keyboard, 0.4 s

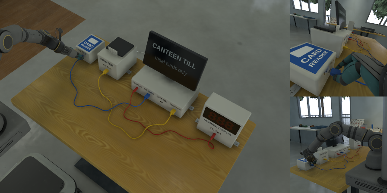R -304 1115 1104, 35 83 43, 79 -1 -61, 6, tips 8 27 103, 13 54 106, 6 38 53. Base. Camera 1913, 3 80 60, 100 -4 0

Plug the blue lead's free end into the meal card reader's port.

> a10 f4 s13 q1 z9 thumb 2 -8 0 index 0 6 -1 middle 0 0 2
